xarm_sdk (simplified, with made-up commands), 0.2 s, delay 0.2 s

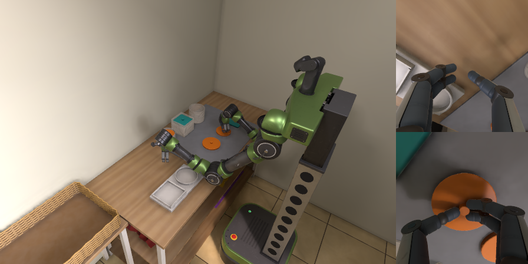R 537 -248 822, 0 0 -100, -82 57 0, 9, tips 0 -12 128, 12 16 130, -12 13 130. L 643 284 885, 0 0 -100, 58 -82 0, 21, tips 0 20 145, 12 -18 146, -12 -18 146. Base. Camera -120 1135 2009, 42 -66 -63, -82 -57 5
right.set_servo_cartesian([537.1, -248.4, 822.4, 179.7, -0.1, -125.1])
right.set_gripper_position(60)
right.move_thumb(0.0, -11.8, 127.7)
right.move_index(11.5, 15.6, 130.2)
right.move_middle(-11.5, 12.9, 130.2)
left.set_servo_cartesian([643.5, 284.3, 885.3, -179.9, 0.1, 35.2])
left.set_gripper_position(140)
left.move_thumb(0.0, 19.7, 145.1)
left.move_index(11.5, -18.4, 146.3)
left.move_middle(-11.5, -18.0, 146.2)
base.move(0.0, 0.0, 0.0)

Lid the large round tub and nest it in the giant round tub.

right.set_servo_cartesian([589.5, -224.4, 875.6, 179.7, -0.1, -125.1])
right.set_gripper_position(0)
right.move_thumb(0.0, -7.9, 125.9)
right.move_index(11.5, 10.9, 128.0)
right.move_middle(-11.5, 8.8, 128.2)
left.set_servo_cartesian([643.2, 284.5, 885.4, -180.0, 0.1, 35.2])
left.set_gripper_position(141)
left.move_thumb(0.0, 19.8, 145.1)
left.move_index(11.5, -18.5, 146.3)
left.move_middle(-11.5, -18.8, 146.2)
